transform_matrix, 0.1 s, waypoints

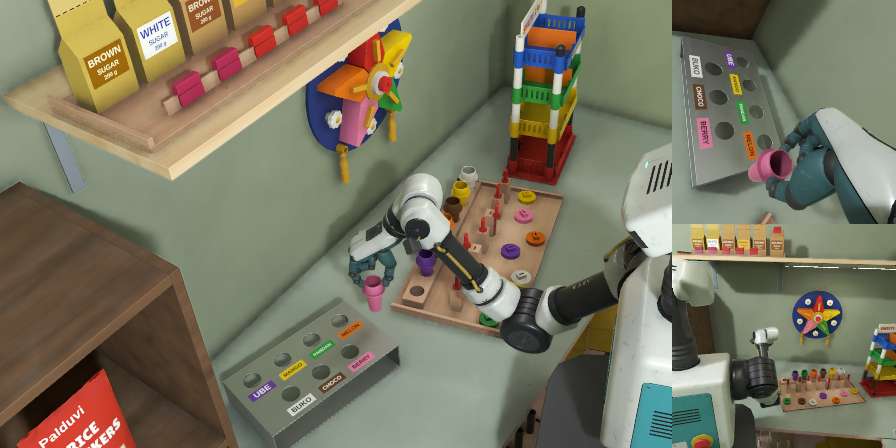R 528 -242 188, -1 0 -100, 96 29 0, 19, tips 15 22 124, 15 68 125, 6 44 66, -10 41 58, -21 40 53. Base. Camera 119 746 1250, 33 -69 -65, -93 -35 -10
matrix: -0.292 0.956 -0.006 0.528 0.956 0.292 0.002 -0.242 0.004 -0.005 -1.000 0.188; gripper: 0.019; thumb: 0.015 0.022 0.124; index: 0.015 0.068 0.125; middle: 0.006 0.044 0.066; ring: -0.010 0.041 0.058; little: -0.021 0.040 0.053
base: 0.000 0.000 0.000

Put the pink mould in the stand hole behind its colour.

matrix: -0.435 0.901 -0.003 0.551 0.901 0.435 0.002 -0.165 0.003 -0.001 -1.000 0.166; gripper: 0.005; thumb: 0.016 0.035 0.122; index: 0.016 0.056 0.122; middle: 0.006 0.045 0.063; ring: -0.010 0.042 0.056; little: -0.021 0.041 0.052
